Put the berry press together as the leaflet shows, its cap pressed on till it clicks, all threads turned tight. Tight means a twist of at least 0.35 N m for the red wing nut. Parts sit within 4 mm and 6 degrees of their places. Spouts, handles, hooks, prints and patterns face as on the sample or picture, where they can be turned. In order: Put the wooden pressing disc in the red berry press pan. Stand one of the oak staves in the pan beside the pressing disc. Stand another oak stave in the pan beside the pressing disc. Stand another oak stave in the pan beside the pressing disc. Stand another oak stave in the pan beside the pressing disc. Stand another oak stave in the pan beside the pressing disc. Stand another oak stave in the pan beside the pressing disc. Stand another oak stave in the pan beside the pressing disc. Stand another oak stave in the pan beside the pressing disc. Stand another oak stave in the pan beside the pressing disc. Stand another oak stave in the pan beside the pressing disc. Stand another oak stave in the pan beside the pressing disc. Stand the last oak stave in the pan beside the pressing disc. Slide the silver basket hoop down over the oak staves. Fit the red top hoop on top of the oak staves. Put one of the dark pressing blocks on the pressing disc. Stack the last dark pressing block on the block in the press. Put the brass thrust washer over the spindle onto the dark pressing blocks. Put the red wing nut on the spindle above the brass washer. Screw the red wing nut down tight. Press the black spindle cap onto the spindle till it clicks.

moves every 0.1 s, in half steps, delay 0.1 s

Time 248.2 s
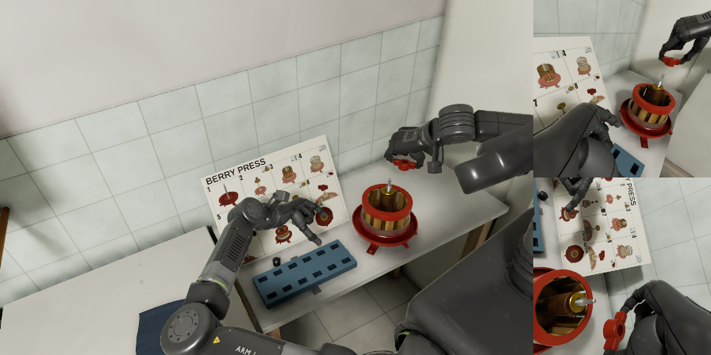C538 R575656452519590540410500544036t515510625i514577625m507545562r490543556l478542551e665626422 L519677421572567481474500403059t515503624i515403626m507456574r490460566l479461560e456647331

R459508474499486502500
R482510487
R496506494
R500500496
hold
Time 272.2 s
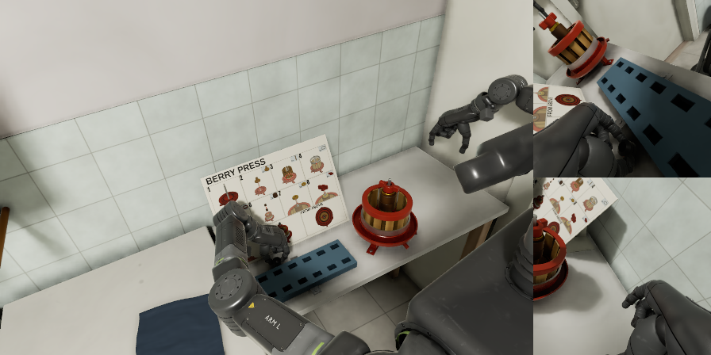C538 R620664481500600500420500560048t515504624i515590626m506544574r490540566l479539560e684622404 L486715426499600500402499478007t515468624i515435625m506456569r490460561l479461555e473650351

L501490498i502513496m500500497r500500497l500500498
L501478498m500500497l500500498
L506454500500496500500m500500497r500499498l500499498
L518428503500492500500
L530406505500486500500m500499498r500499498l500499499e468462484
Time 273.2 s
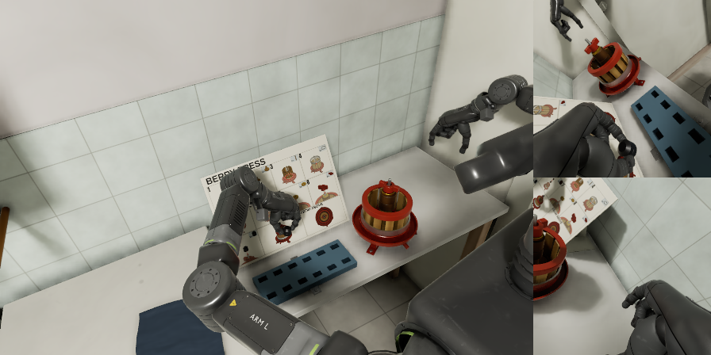C538 R620664481500600500420500560048t515504624i515590626m506544574r490540566l479539560e684622404 L498681430499600500408499461008t515468624i515435625m506455563r490458556l478459551e464637347

L565404516501478498500e504450517
L577414518500476500500
L588428522500476500500
L600444525501478498500
L605458527501478498500
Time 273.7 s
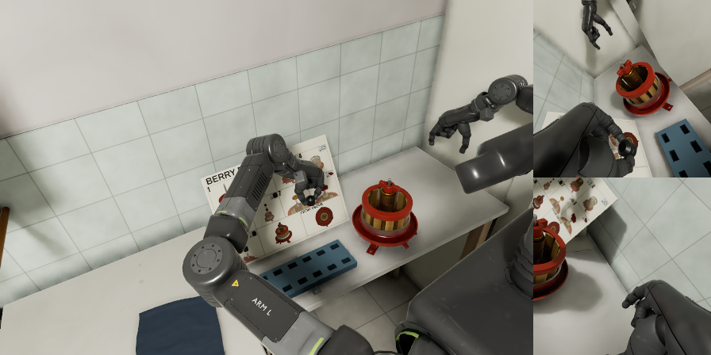C538 R620664481500600500420500560048t515504624i515590626m506544574r490540566l479539560e684622404 L519661435500600500418500443008t515468624i515435625m506455563r490457556l478459551e469626353

L609472528500478500500e552468545
L611482529500478500500e558468545
L613490529501480498500e567474549
L614496528501480498500e571478544
L614496528503480499500e578460542
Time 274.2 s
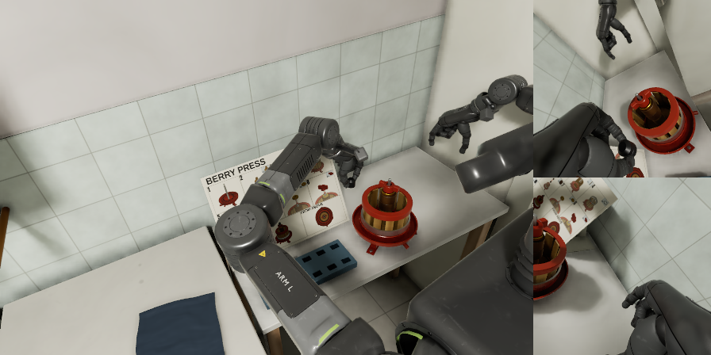C538 R620664481500600500420500560048t515504624i515590626m506544574r490540566l479539560e684622404 L547657443500600499429500429008t515468624i515435625m506455563r490457556l478459551e484619365

L607498527502482501500e584462538
L602496525502482501500e589472536
L580502519501486498500
L548508509503492499500
L518512503502496501500
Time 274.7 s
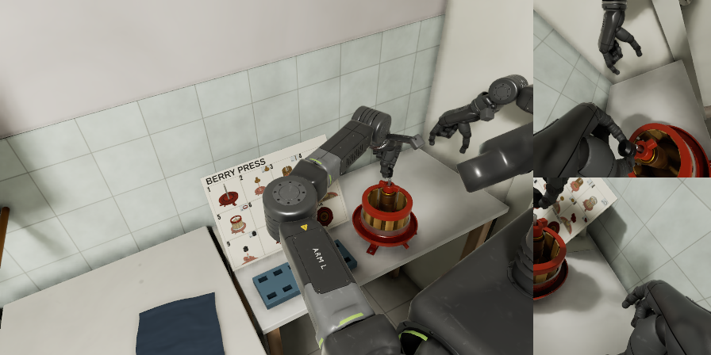C538 R621664481500600500420500560048t515504624i515590626m506544574r490540566l479539560e684622404 L569658449500600500439500421008t515468624i515435625m506455563r490457556l478459551e501614372

hold
hold
hold
R501498498
hold
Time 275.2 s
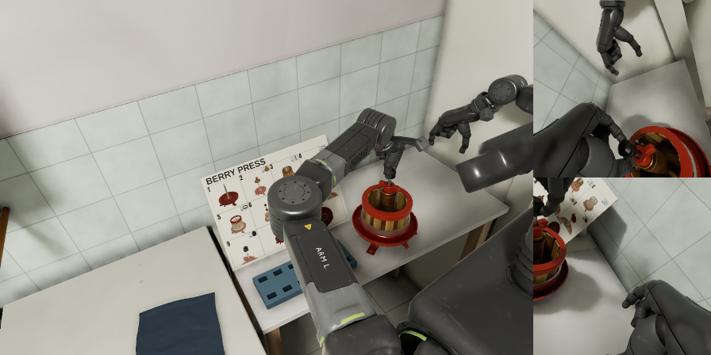C538 R620664481500600500420500560048t515504624i515590626m506544574r490540566l479539560e684622404 L570659450500600500440500420008t515468624i515435625m506455563r490457556l478459551e502614372

L499502497498500499500
L496506499
L496512499498500499500
L497512497498500499500
L497512497
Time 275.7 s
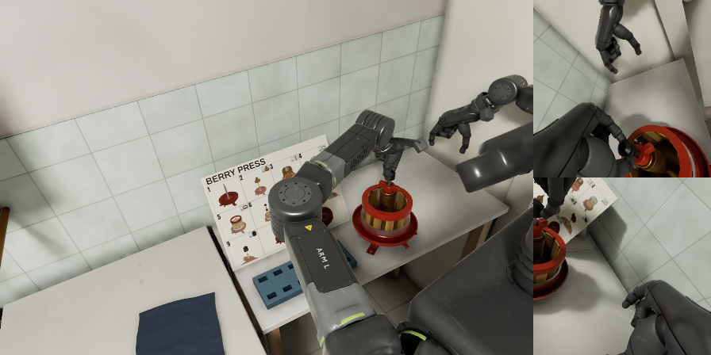C538 R620664481500600500420500560048t515504624i515590626m506544574r490540566l479539560e684622404 L570661450500600499440499420008t515468624i515435625m506455563r490457556l478459551e502615372

L499508497
L499504497
hold
hold
hold
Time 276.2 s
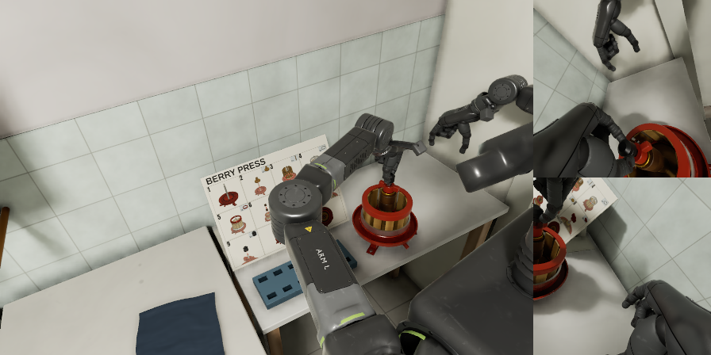C538 R621664481500600500420500560048t515504624i515590626m506544574r490540566l479539560e684622404 L570663450500600498440499420008t515468624i515435625m506455563r490457556l478459551e502616373

hold
L499502497t502483495i503517495
L499506497t503471488i505529488m500501501r500500501l500500501
L500510496t505461480i508538480
L500510496
L500514496t506461480i506538479m500500499r500499499l501500500
L499516497
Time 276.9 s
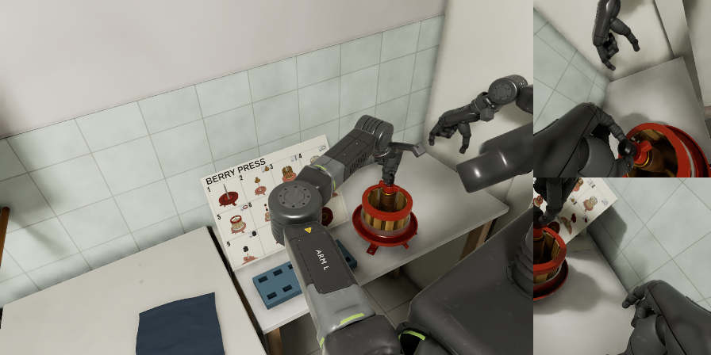C538 R620664481500600500420500560048t515504624i515590626m506544574r490540566l479539560e684622404 L570664450501600499440499420006t514467623i515436625m506456564r490457557l478458552e502617373

Lt508462480
hold
hold
L500508496
L500502496
L499496497
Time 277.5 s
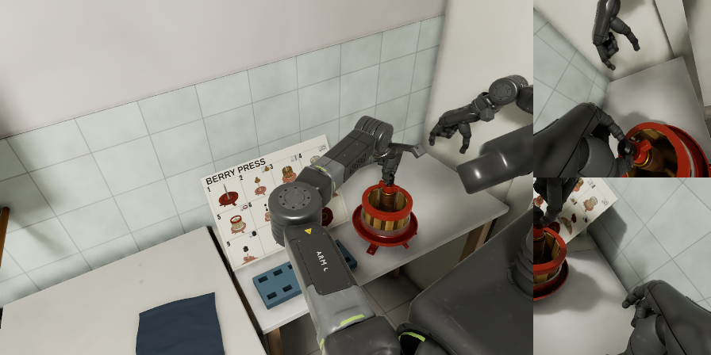C538 R621664481500600500420500560048t515504624i515590626m506544574r490540566l479539560e684622404 L570664450500600499440499420006t514467623i516436625m506455563r490457556l478458551e502617373

L500492496
L500492496
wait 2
Lt505470487i505530487
L500496496t502489497i502511497
Lt500501500i500499500
Lt500501500
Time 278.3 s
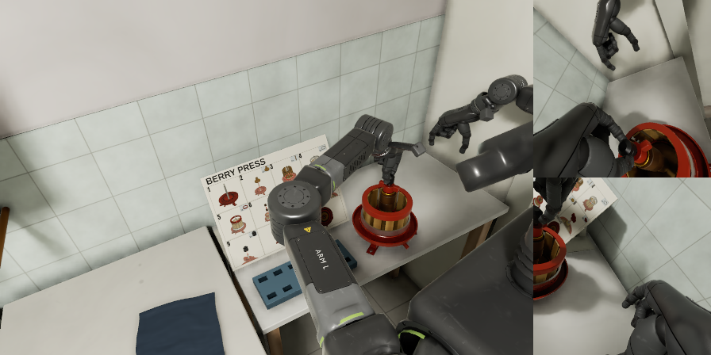C538 R620664482500600500420500560048t515504624i515590626m506544574r490540566l479539560e684622404 L570664450501600499440499420008t515468624i516435625m506455563r490457556l478458551e502617373

Lt500501500i500499500
L499494497t500502500i500499500
L499486497t500507500i500495500m500500502r500501501l500501501
L498472495t501511500i500490500m500501506r500500503l500502504
L482454487499496497500t501509500i500493500r500502506l500501503e487472495
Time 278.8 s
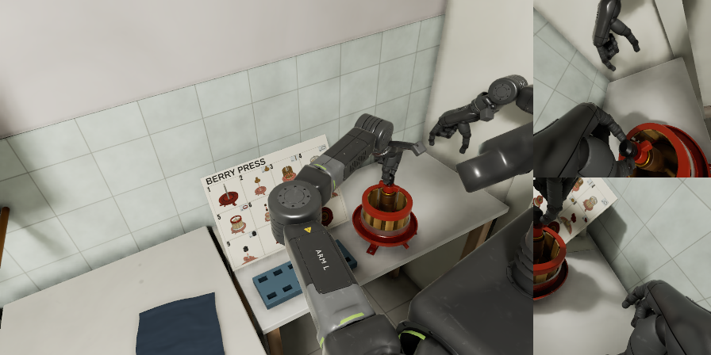C538 R621664481500600500420500560048t515504624i515590626m506544574r490540566l479539560e684622404 L570662450500600498440499420015t514473624i516430625m506456564r490457557l478459552e502616372

L460440476496492492500i500498500m500500506r500501503l501502503e461470485
L435440463493490485500t500501500i499502500m500500506r500503504l501501504e431474472
L416446451492486482500r500501505e412486461
L403462445491484479500m500500503e400498448
L401480444491484479500r500500502l500500502
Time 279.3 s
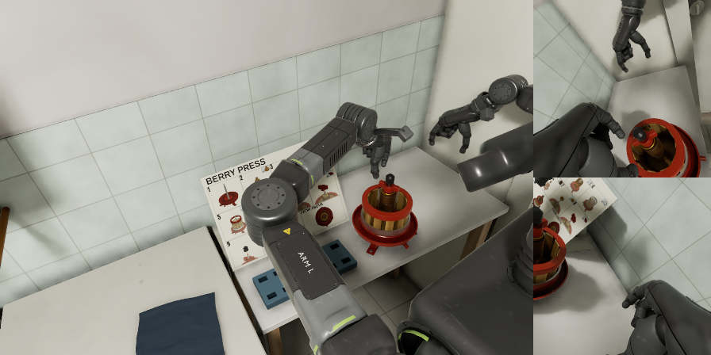C538 R620664481500600500420500560048t515504624i515590626m506544574r490540566l479539560e684622405 L556649442511599495447501415024t515480624i515426625m506457573r490460564l479461558e483611364

L401494444490486481500m500500501r500500501
L404510443490486481500
L411534447489484479500
L416556451489482479500e432550430
L428576458489482479500e444556432
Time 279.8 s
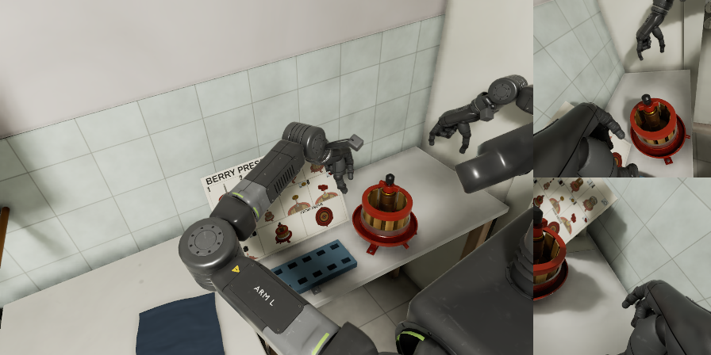C538 R620664481500600500420500560048t515504624i515590626m506544574r490540566l479539560e684622404 L533652428530595489460502409023t515480624i515426625m506457574r490460566l479461559e462620346

L439586464489484479500e459560440
L451588471490486481500
L460580476493488485500
L472562483495490490500
L483538489496494492500
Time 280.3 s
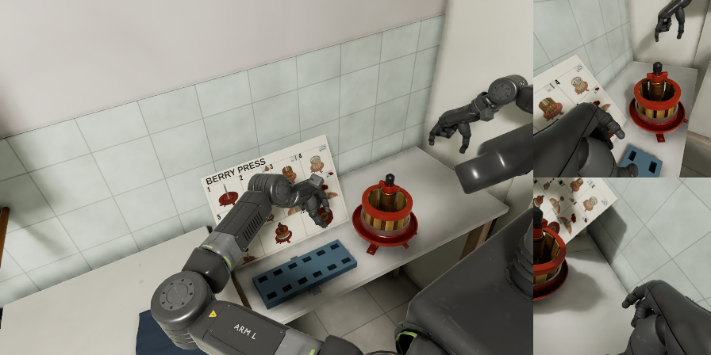C538 R620664481500600500420500560048t515504624i515590626m506544574r490540566l479539560e684622404 L520672421546588487472501404023t515480624i515426625m506457574r490460566l479461559e454634334

L494516493
L497504497
hold
hold
hold
